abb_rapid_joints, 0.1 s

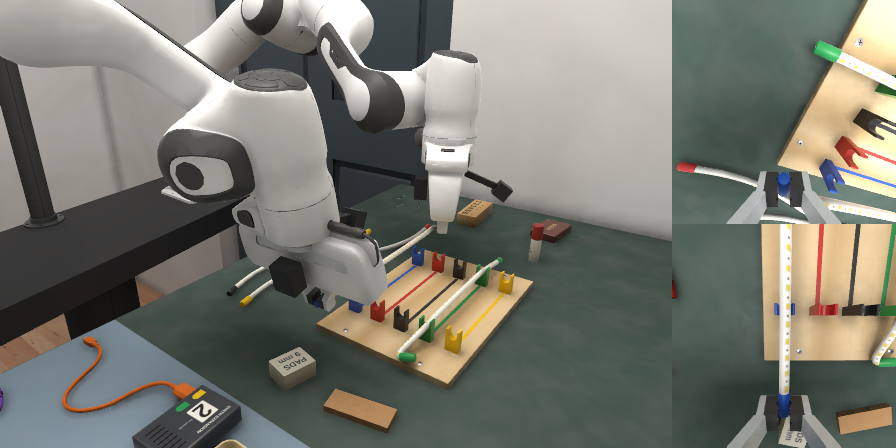R joints -8 42 26 95 -9 41 -64, 736 -160 69, 5 21 -98, 99 -15 2, 9. L joints -3 54 25 71 -20 57 -141, 795 162 65, 2 -7 -100, 27 -96 7, 9. Camera 1024 -620 397, -46 80 -38, 87 49 -1
T_ROB_R: MoveAbsJ [-7.7,41.9,26.1,95.0,-9.1,41.1,-63.5], vmax, fine, tool0;
T_ROB_R: g_MoveTo 8.7;
T_ROB_L: MoveAbsJ [-2.7,54.5,25.4,71.0,-20.4,57.0,-141.0], vmax, fine, tool0;
T_ROB_L: g_MoveTo 8.7;

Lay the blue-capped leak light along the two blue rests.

T_ROB_R: MoveAbsJ [-7.5,42.8,25.8,94.7,-9.4,40.6,-63.5], vmax, fine, tool0;
T_ROB_R: g_MoveTo 0.0;
T_ROB_L: MoveAbsJ [-2.6,55.2,25.2,71.0,-20.6,56.2,-141.0], vmax, fine, tool0;
T_ROB_L: g_MoveTo 0.0;
